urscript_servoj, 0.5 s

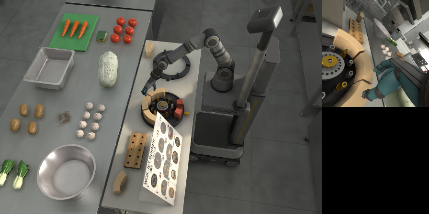R joints 6 22 24 105 22 24 -49, 514 180 120, 2 -1 -100, 71 70 0, 56, tips 12 5 105, 18 73 105, 3 73 105. Torso joints 502. Base. Camera 252 1232 1560, 10 -55 -83, -99 -16 -1
servoj([0.1010, 0.3771, 0.4102, 1.8268, 0.3855, 0.4134, -0.8544])
rq_move(79)
set_thumb([0.012, 0.005, 0.105])
set_index([0.018, 0.073, 0.105])
set_middle([0.003, 0.073, 0.105])
set_torso([0.502])
set_base([0.000, 0.000, 0.0000])

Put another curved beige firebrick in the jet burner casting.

servoj([0.4145, 0.4120, 0.3395, 1.7852, 0.4887, 0.4610, -0.9982])
rq_move(77)
set_thumb([0.013, 0.004, 0.105])
set_index([0.017, 0.073, 0.105])
set_base([0.000, 0.000, -0.0001])
